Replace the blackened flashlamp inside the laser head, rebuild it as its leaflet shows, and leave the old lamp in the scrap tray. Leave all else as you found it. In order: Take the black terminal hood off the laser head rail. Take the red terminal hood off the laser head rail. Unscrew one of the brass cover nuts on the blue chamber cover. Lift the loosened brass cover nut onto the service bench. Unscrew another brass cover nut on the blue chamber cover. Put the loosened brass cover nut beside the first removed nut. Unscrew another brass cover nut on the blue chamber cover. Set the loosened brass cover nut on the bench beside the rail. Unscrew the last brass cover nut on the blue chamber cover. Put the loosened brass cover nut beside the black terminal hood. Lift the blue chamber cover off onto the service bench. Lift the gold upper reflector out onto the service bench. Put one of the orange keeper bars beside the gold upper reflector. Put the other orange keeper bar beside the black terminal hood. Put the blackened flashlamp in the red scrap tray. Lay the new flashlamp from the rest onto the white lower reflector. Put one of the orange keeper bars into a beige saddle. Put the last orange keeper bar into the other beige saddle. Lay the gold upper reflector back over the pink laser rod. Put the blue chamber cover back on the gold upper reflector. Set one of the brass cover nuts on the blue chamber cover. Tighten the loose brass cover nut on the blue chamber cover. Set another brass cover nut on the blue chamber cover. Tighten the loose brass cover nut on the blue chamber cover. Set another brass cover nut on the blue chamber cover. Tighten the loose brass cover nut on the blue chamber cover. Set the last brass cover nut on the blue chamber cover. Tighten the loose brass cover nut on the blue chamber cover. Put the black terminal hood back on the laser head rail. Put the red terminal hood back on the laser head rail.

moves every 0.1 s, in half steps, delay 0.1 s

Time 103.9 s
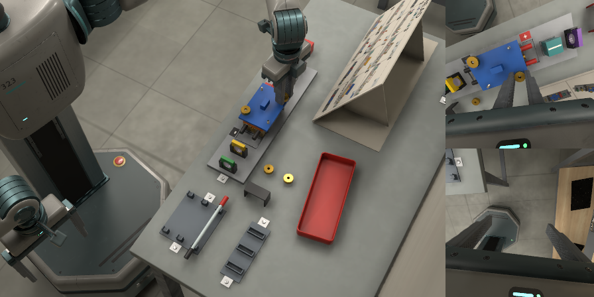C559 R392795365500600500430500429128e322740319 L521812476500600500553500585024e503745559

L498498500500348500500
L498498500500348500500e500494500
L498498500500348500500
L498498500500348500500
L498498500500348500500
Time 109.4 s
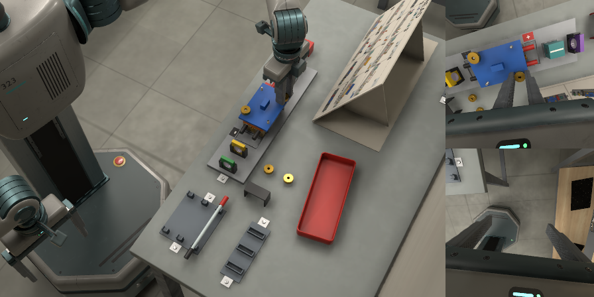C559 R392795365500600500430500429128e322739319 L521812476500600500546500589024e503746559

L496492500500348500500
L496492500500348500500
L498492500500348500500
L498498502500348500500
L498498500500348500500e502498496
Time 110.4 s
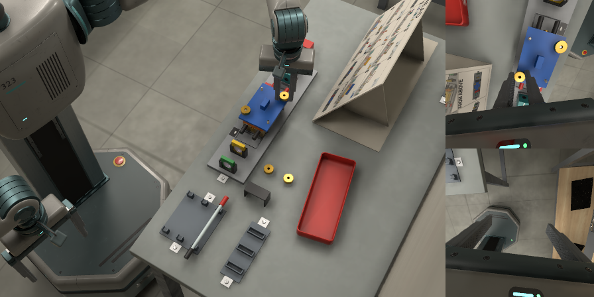C559 R392795365500600500430500429128e322739319 L522811476500600500400500507024e503745559

hold
hold
L498496502
hold
hold
L498496502
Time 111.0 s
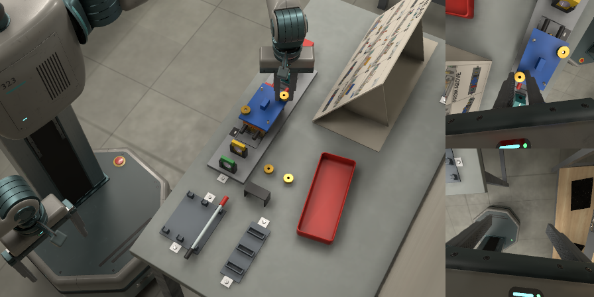C559 R392795365500600500430500429128e322739319 L521811476500600500400500504024e503745559

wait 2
L496482502
L498470502500502498500
L500468506500514498500
L505478512500532500500
L516488525500566500500e493494512
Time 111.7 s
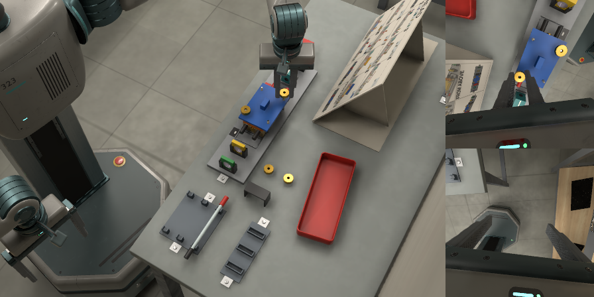C559 R392795365500600500430500429128e322739319 L522807477500600500400500508024e502745560

L526494536500596500500
L537496550500614500500
L544498561500618500500
L550498567500618500500
L552498571500618498500
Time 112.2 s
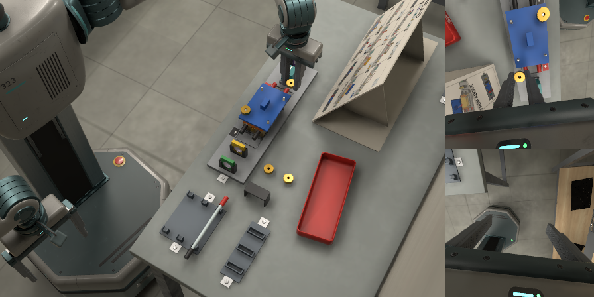C559 R392795365500600500430500429128e322739319 L528807485499600499427500569024e499746566

L552498571500620498500
L552498573502618498500
L552498573502618498500
L552498573502618498500
L552496569500620498500
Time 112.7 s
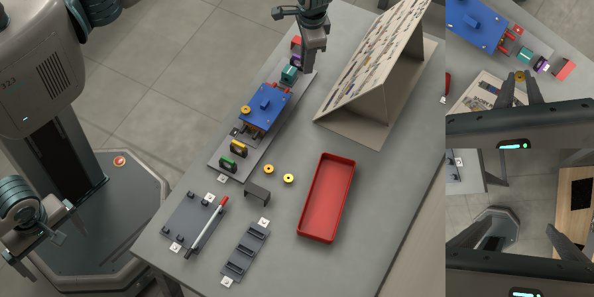C559 R392795365500600500430500429128e322739319 L538807498499600500493500600024e496747572

L550496567500622498500
L544502561502624500500
L537512552502628498500
L526526540502632498500
L516552525500638498500
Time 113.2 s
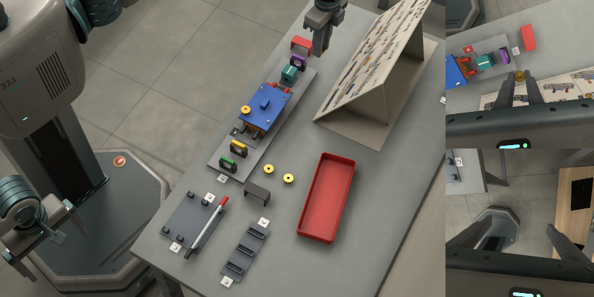C559 R392795365500600500430500429128e322739319 L549808512499600500577501563024e493748576

L507576514500642498500
L500586506500644500500
Re502502502 L498580502500640500500e504504496
L498558500500612500500
L498536498500578498500
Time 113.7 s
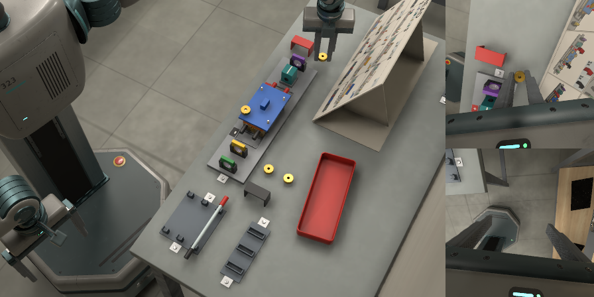C559 R392795365500600500430500429128e322739319 L551823515499600501596501471024e493750576

L498518500500542498500
hold
hold
hold
hold
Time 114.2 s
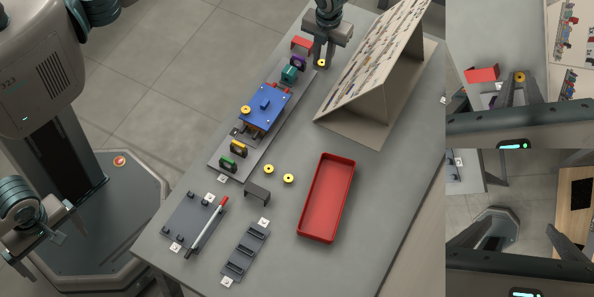C559 R392795365500600500430500429128e322740319 L551827515500600501585500447024e493750576

L498498500500500500511
hold
hold
hold
L496488500
L496472500
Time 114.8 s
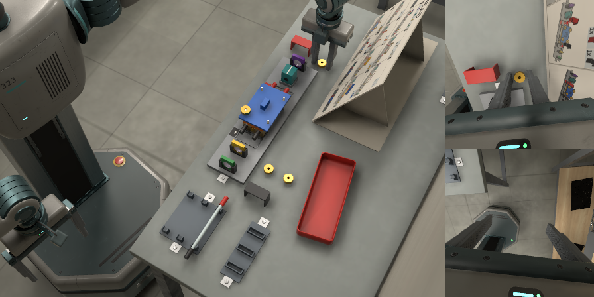C559 R392795365500600500430500429128e322740319 L551827515500600501585501447035e493750576

L492444494500510500500
L483412487500524500500
L464398470500552500500
L441402451500582500500
L418426431500608500500
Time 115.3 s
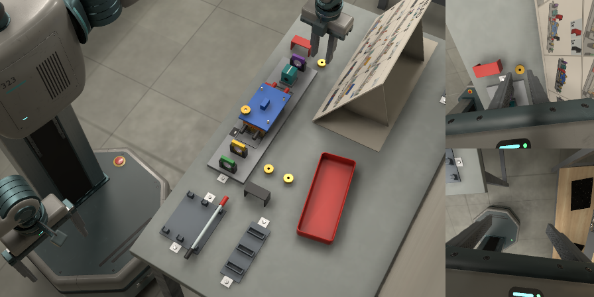C559 R392795365500600500430500429128e322740319 L548814512500600500575500434035e492748576

L401456418500624500500
L394480410500630500503
Re500502500 L390492408500632502500e522488469
L388498407500632502500
L388498407500632502500
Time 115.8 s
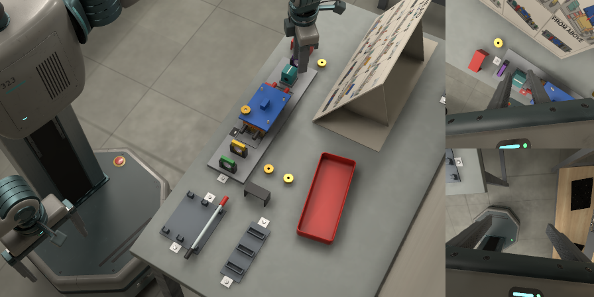C559 R392795365500600500430500429128e322740319 L529806495501600500498500400038e495747572

L386498407500632502500
L386498407500632502500
L390498408500632502500e541486423
L395500412500630502500e541482419
L411502425500614502500e536482426
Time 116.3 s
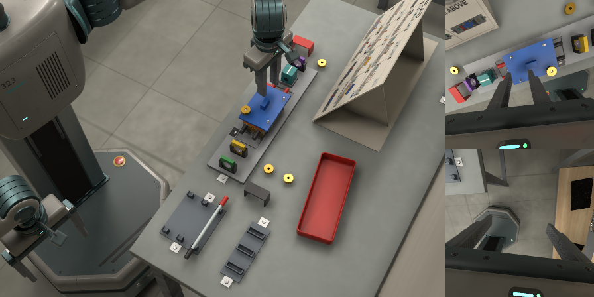C559 R392795365500600500430500429128e322740319 L507806477501600501418501442038e503744559

L433506444500588502500
L456508467498556502500
L477506485498530502500
L490502495
hold
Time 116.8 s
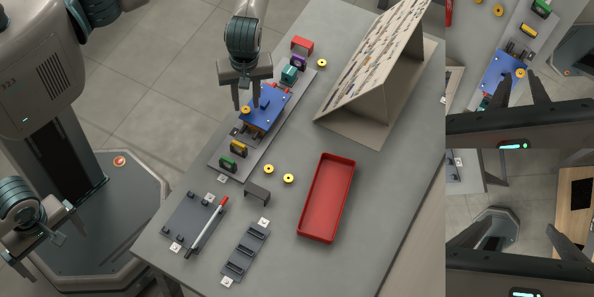C559 R392795365500600500430500429128e322740319 L496808467500600500401501490038e506743552

hold
L498498500
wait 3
L498500500
hold
hold
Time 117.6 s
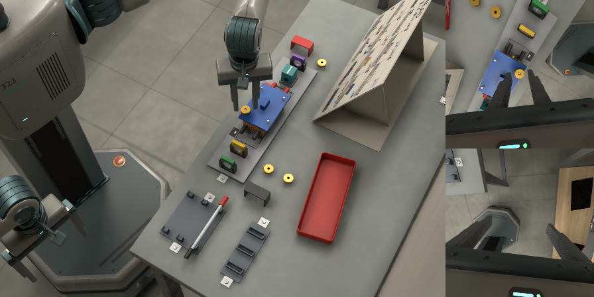C559 R392795365500600500430500429128e322740319 L496808467500600500400500490038e506743552

hold
L498510500500502500500
L498520500
L498528500500504500500
L498526502500504500500
L498518502500504500500
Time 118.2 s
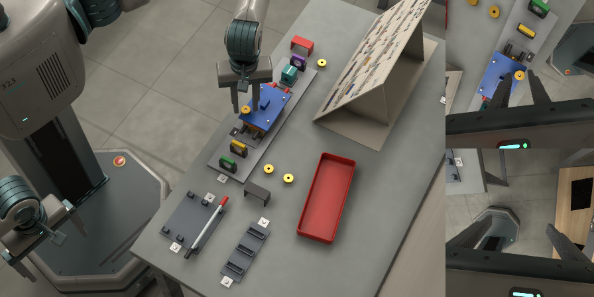C559 R392795365500600500430500429128e322740319 L496811467500600500400500491038e506745551

L498508502500502500475
hold
hold
hold
L498498500500492498500
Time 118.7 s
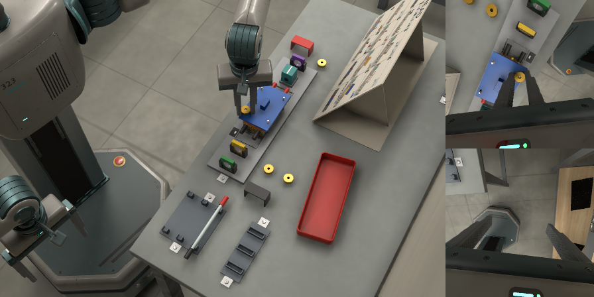C559 R392795365500600500430500429128e322740319 L496813467500600500400500493024e506745552

L498498500500454500500
L498498500500406500500
L498498500500370500500e502498492
L498498500500354500500
L498498500500350500500
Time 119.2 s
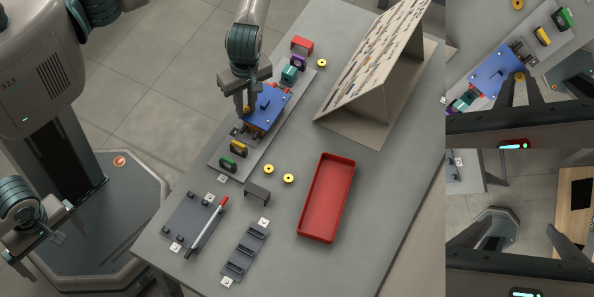C559 R392795365500600500430500429128e322740319 L496813467500600500422500437024e506745552

L498498500500348500500e502498492
L498498500500348500500
L498498500500348500500
L498498500500348500500e502496492
L498498500500348500500
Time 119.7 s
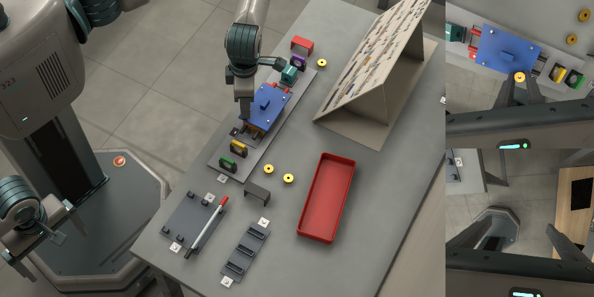C559 R392795365500600500430500429128e322740319 L496813467500600500517500401024e506745552

L498498500500348500500
L498498500500348500500e502496496
L498498500500348502500
L498498500500348502500
L498498500500348502500
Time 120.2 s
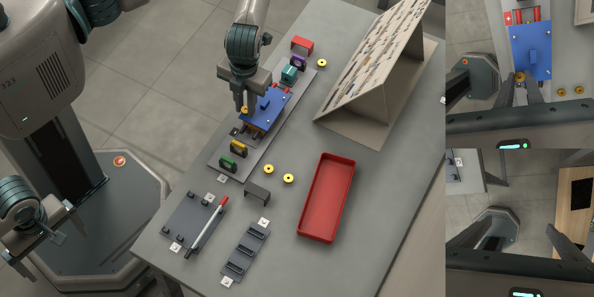C559 R392795365500600500430500429128e322739319 L496813467500600500595500467024e506744551

L498498500500348500500e502498496
L498498500500348500500
L498498500500348500500
L498498500500348500500e502494496
L498498500498348500500
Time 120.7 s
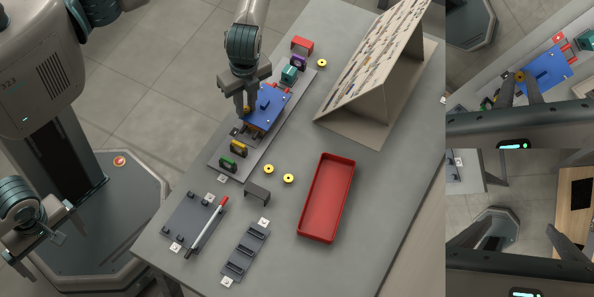C559 R392795365500600500430500429128e322740319 L496813467500600500574500567024e506744551

L498498500498348500500
L498498500498348500500
L498498500498348500500e500496496
L498498500498348500500
L498498500498354500500
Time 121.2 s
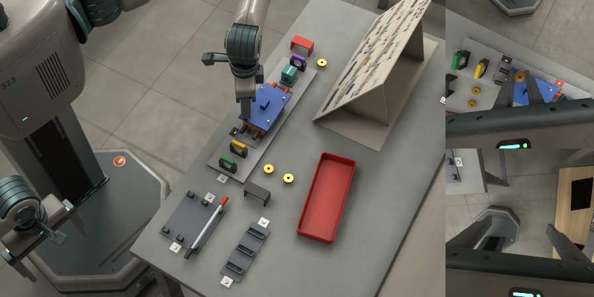C559 R392795365500600500430500429128e322740319 L496813467500600500477500597024e506743551

L498498500498424500500
L498498500498518500510
L498498500498598500509e500500496
L498498500500636500500
L498498500500648500500
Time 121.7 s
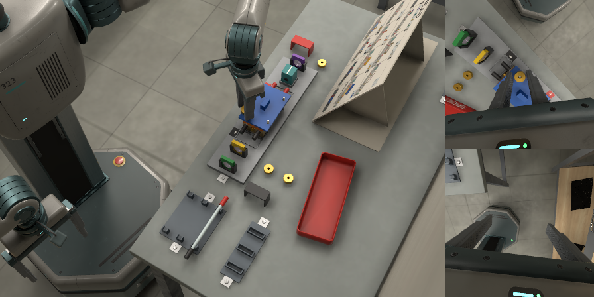C559 R392795365500600500430500429128e322740319 L496813467500600500483500598033e506744552

L498498500500652500500
L498498500500652500500e502498496
L496498502500652498500
L498498502500652498500
L496498502500652500500
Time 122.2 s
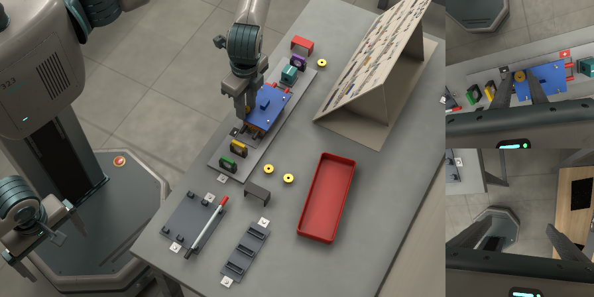C559 R392795365500600500430500429128e322740319 L496813467500600500578500563033e506744552

L498498500500652500500e502500494
L498498500500652500500
L498498500500652500500
L498498502500652500500
L498498502500652500500e502502494
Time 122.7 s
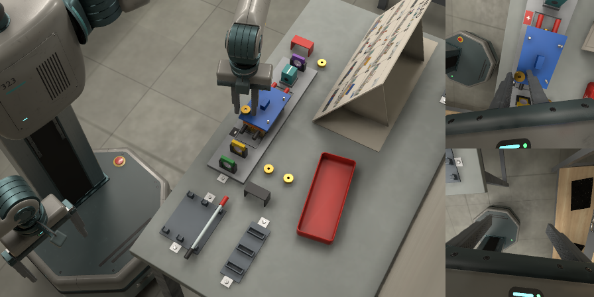C559 R392795365500600500430500429128e322740319 L496813467499600500593501462033e506744551

L498498500500652500500
L498498500500652498500
L498498500498652498500e500498498
L498498500498652500500
L498498500500652500500
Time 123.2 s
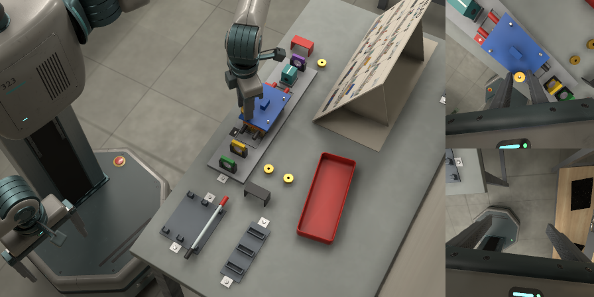C559 R392795365500600500430500429128e322740319 L496813467500600500511500401033e506744551

L498498500500652500500
L498498500500652500500e502500498
L498498500500652500500
L498498502500650500500
L498498502500650500500
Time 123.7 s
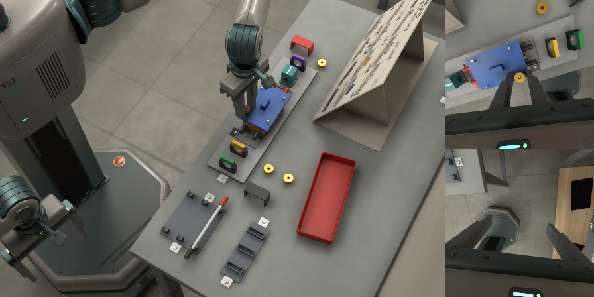C559 R392795365500600500430500429128e322740319 L496813467500600501418500442033e506745551

L498498500500592500500
L498498500500502500500e502498498
L498498500500416500480e502492496
L498498500500368500500
L498498500500352500500
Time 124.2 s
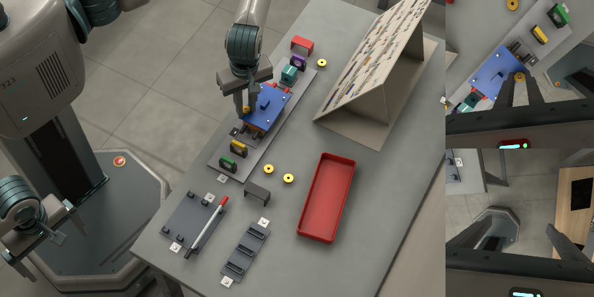C559 R392795365500600500430500429128e322739319 L496813467500600501417500444024e507744551

L498498500500348498500
L498498500500348498500e500496500
L498498500500348500500
L498498500500348500500
L498498500500348500500
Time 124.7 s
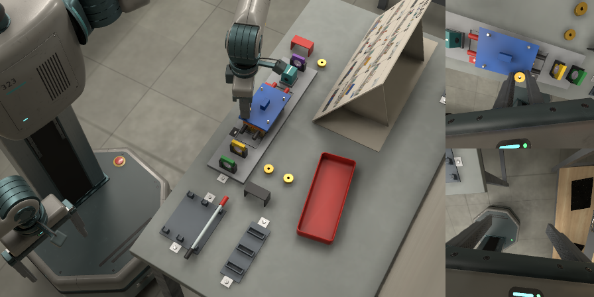C559 R392795365500600500430500429128e322740319 L496813467500600500509500400024e506744551

L498498500500348500500
L498498500500348500500e502496494
L498498500500348500500
L498498500500348500500
L498498500500348500500e502498494
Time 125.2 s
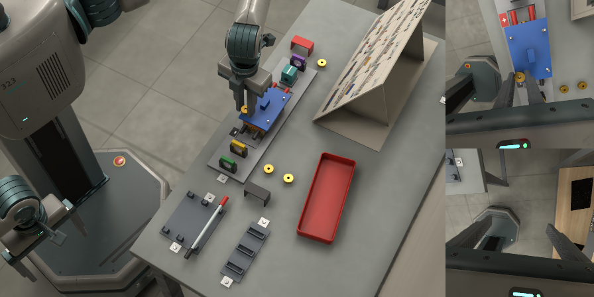C559 R392795365500600500430500429128e322739319 L496812467500600500591500459024e506744552

L498498500500348500500
L498498500500348500500
L498498500500348500500e500494498
L498498500500348500500
L498498500500348500500
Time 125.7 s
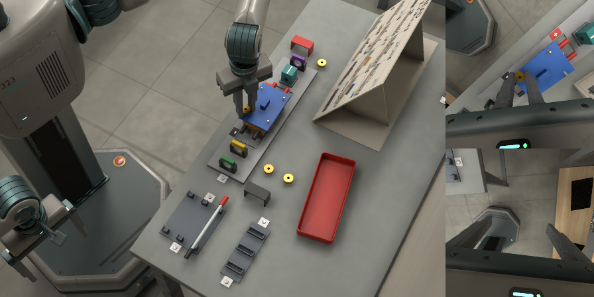C559 R392795365500600500430500429128e322740319 L496812467500600500580500561024e506744552

L498498500500348500500
L498498500500348500500
L498498500500348500500e502492498
L498498500500348500500
L498498500500348500500
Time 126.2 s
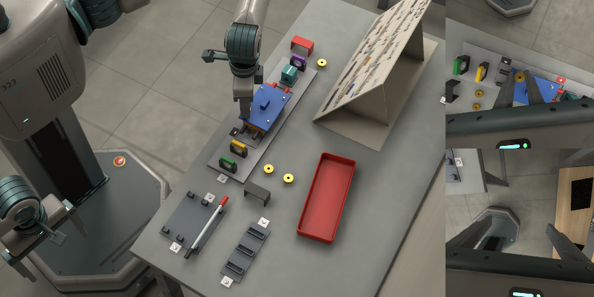C559 R392794365500600500430500429128e322740319 L496812467500600500485500599024e506743551

L498498500500370500500
L498498500500414500500
hold
L498498500500486500500
hold
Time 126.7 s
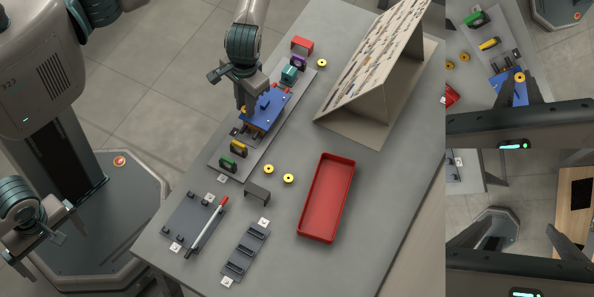C559 R392795365500600500430500429128e322740319 L496812467500600500433500574024e506743551

hold
L498498500500548500510
L498498500500594500500e502498496
L498498502500634500500
L498498502500646500500
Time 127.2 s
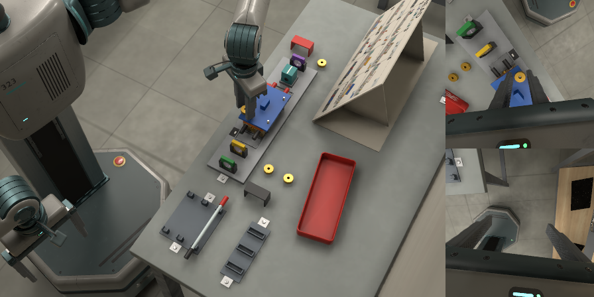C559 R392795365500600500430500429128e322739319 L496812467500600500466500594034e506743551

L498498502500652500500
L498498500500652500500e502502494
L498498500500652500500
L498498500500652500500
L498498500500652500500e502500494
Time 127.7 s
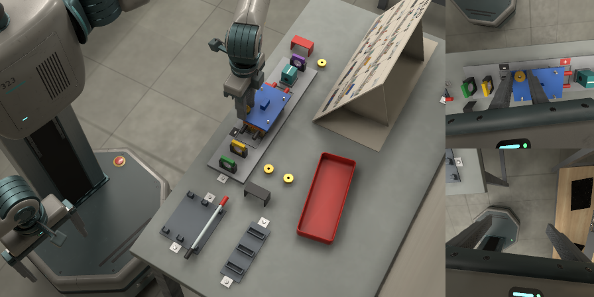C559 R392795365500600500430500429128e322740319 L496812467500600500566500575034e506744552

L498498502500652500500
L498498500500652500500
L498498502500652500500e502500494
L498498502500652498500
L498498500500652498500
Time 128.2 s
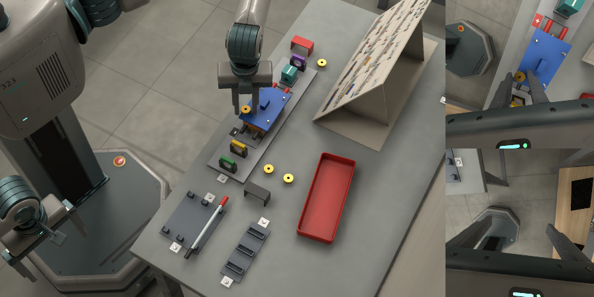C559 R392795365500600500430500429128e322739319 L496812467499600500598501479034e506744551

L498498500500652498500e502498496
L498498500500652500500
L498498500500652500500
L498498500500652500500
L498498500500652500500e502500496
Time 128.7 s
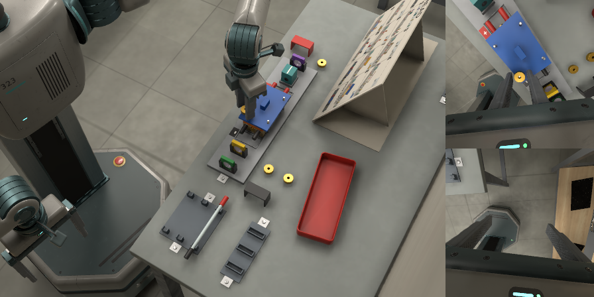C559 R392795365500600500430500429128e322740319 L496812467500600500528501404034e506744551

L498498500500652500500
L498498500500652500500
L498498500500652500500
L498498500498652500500e500502498
L498498502498652500500
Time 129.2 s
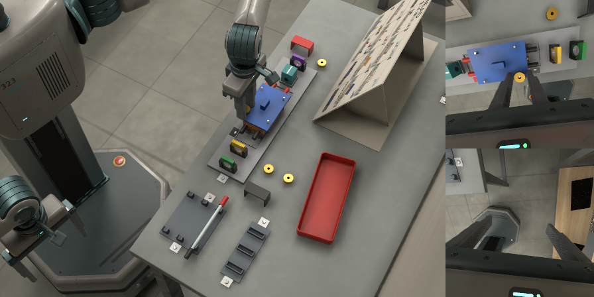C559 R392795365500600500430500429128e322740319 L496812467500600501429500429034e507745551

L498498502498644500500
L498498502500574500500
L498498500500482500479e502498494
L498498500500402500500
L498498500500364500500
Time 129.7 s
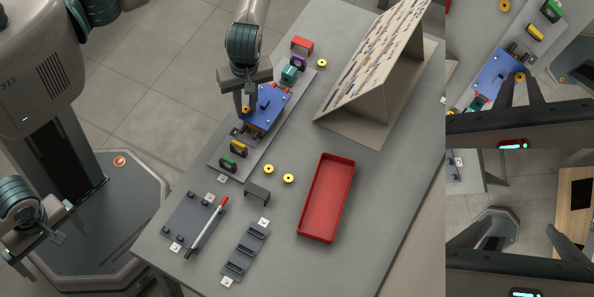C559 R392795365500600500430500429128e322739319 L496812467500600500409500458024e506745552

L498498500500352500500e502496494
L498498500500348500500
L498498500500348500500
L498498500500348500500
L498498500500348500500e500496498
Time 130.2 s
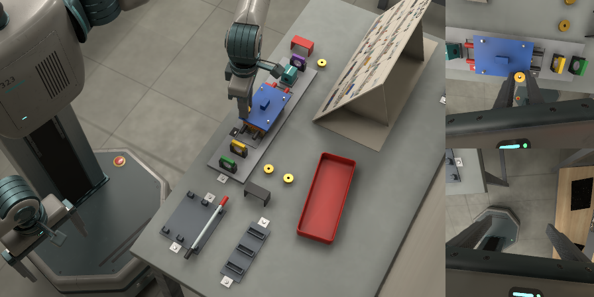C559 R392795365500600500430500429128e322739319 L496812467500600500491500400024e506745552

L498498500500348500500
L498496500500348500500
L498496500500348500500
L498496500500348500500e502492496
L498496500500348500500
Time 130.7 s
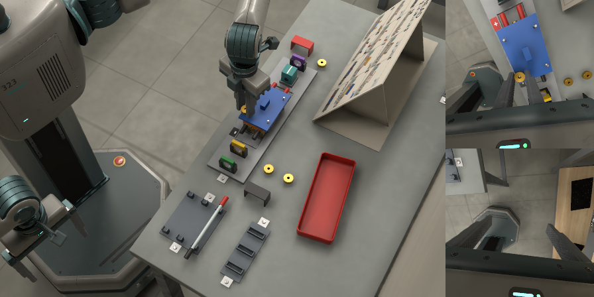C559 R392795365500600500430500429128e322740319 L496812467500600500583500444024e506744552

L498496500500348500500
L498496500500348500500
L498496500500348500500
L498496500500348500500e502498496
L498496500500348500500
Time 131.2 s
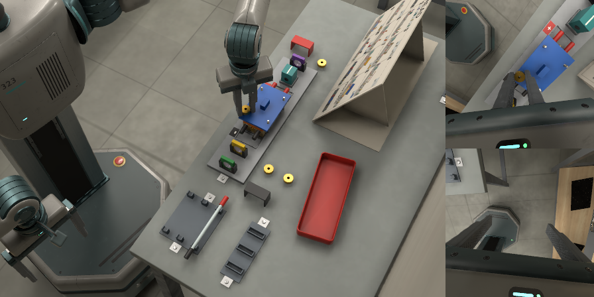C559 R392795365500600500430500429128e322740319 L496812467500600500589500546024e506744551

L498496500500348500500
L498496500500348500500e502494496
L498496500500348500500
L498496500498348500500
L498496500498348500500
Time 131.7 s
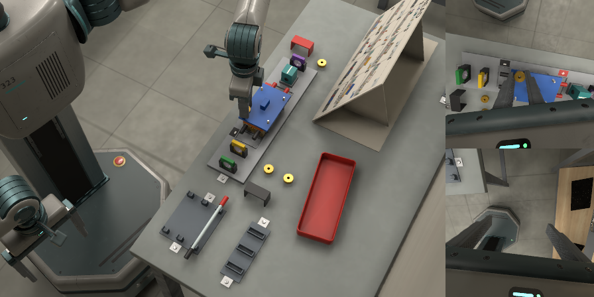C559 R392795365500600500430500429128e322739319 L496812467500600500502500600024e506743551

L498496500498348500500e498496502
L498496500498348500500
L498496500498348500500
L498496500500398500500
L498496500500490500500
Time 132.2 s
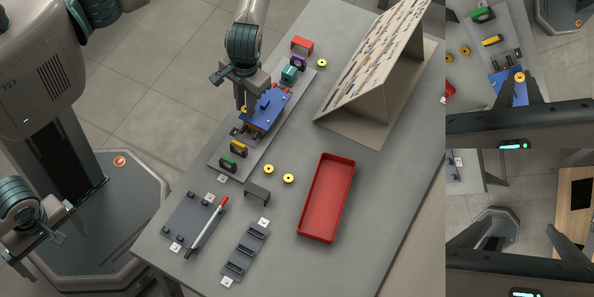C559 R392795365500600500430500429128e322740319 L496812467500600500416500554024e506743552

L498496500500576500510e502494498
L498496500500628500509
L498498500500646500500
L498500500500650500500
L498500500500652500500
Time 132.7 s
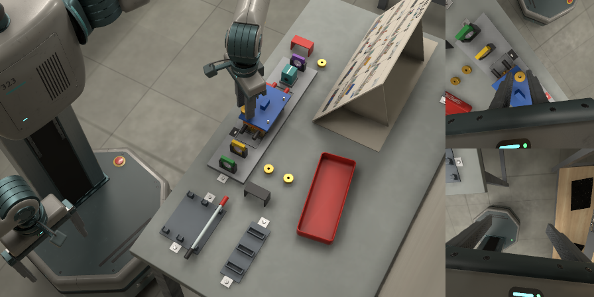C559 R392795365500600500430500429128e322740319 L496812467500600500474500596033e506743551

L498498502500652500500e502502496
L496498502500652500500
L496498502500652500500
L496500502500652500500e502502494
L498498500500652500500
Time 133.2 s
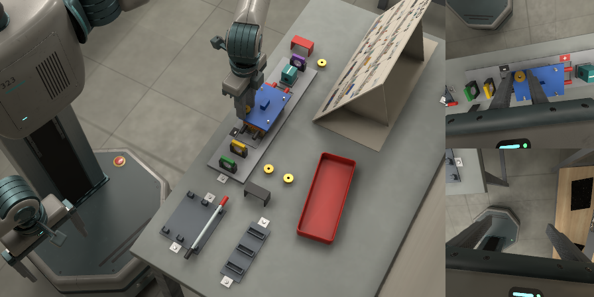C559 R392795365500600500430500429128e322739319 L496812467499600500572500569033e506744551

L500496500500652500500
L498496500500652500500e502498496
L498498500500652500500
L498498500500652500500
L498498500500652500500
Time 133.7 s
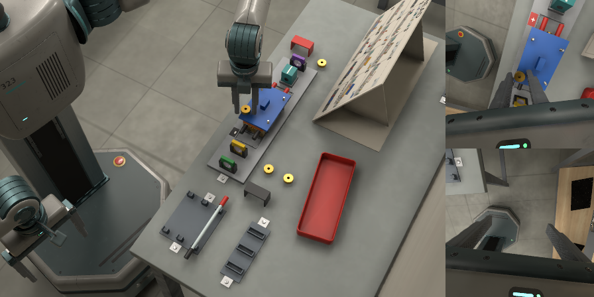C559 R392795365500600500430500429128e322740319 L496812467499600501595501470033e506744551

L498498502500652500500e502500496
L498498500498652500500
L498498500498652500500
L498500500498652500500
L498500502500652498500e500498500
